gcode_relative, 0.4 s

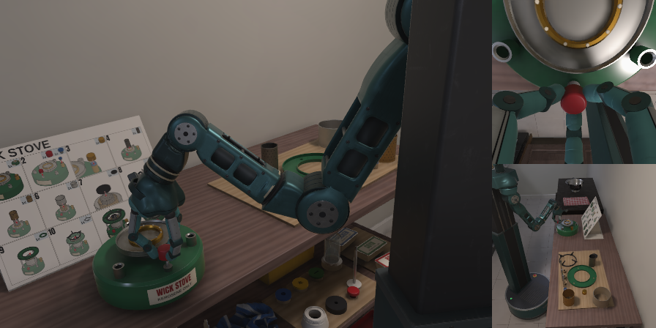R 160 434 112, 0 0 -100, 7 -100 0, 21, tips 0 -20 152, 17 10 152, -15 9 152. Base. Camera -516 320 557, 92 -7 -39, -10 -99 -6

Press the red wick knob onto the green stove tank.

G91 G1 X-0.4 Y-0.3 Z-15.7 A0.0 B0.0 C0.0 S6.4
